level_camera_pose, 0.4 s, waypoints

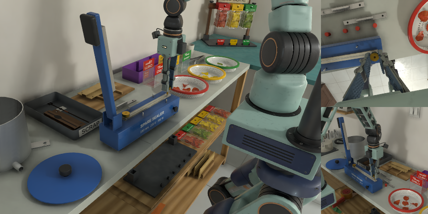R 56 407 906, 0 100 0, 53 0 85, 22. Base. Camera 1307, 3 49 87, 100 -7 0
R514602477500600500553500585022 B500500500

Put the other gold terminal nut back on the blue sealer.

R514605476500600500553500585016
